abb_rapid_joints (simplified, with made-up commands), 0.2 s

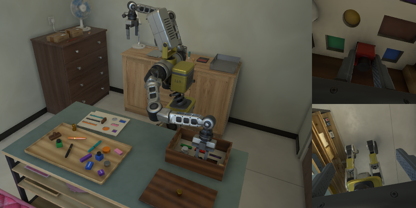R joints 156 15 -126 72 -29 103 -137, 391 -104 1246, 0 0 -100, 0 -100 0, 110. L joints 119 119 51 70 122 98 89, -382 530 876, -1 26 -97, -100 -1 0, 30. Torso joints 358. Base. Camera -554 1466 1747, 36 -78 -51, -90 -44 4
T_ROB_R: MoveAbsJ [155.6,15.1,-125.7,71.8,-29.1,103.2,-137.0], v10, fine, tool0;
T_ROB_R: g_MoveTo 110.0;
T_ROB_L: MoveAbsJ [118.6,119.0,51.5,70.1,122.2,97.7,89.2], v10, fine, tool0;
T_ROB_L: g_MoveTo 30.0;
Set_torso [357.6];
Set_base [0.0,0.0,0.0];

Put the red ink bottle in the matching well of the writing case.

T_ROB_R: MoveAbsJ [155.5,15.1,-125.7,71.6,-29.1,103.4,-137.2], v20, fine, tool0;
T_ROB_L: MoveAbsJ [117.4,118.5,51.6,70.9,121.9,99.0,89.1], v40, fine, tool0;
T_ROB_L: g_MoveTo 20.9;
